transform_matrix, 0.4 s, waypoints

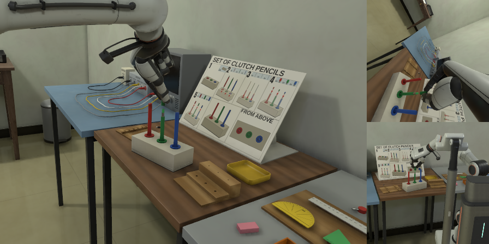R 481 326 190, 50 12 -86, -12 99 7, 0, tips 21 53 176, 23 79 178, 9 65 89, -15 61 80, -31 59 72. Camera 249 -454 388, 34 89 -32, 94 -34 6
matrix: -0.859 -0.116 0.499 0.481 -0.065 0.991 0.118 0.326 -0.508 0.069 -0.858 0.190; gripper: 0.000; thumb: 0.021 0.053 0.176; index: 0.023 0.079 0.178; middle: 0.009 0.065 0.089; ring: -0.015 0.061 0.080; little: -0.031 0.059 0.072

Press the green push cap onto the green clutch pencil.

matrix: -0.859 -0.117 0.499 0.481 -0.065 0.991 0.120 0.326 -0.508 0.070 -0.859 0.182; thumb: 0.023 0.071 0.170; index: 0.026 0.061 0.171; middle: 0.009 0.064 0.089; little: -0.030 0.059 0.073
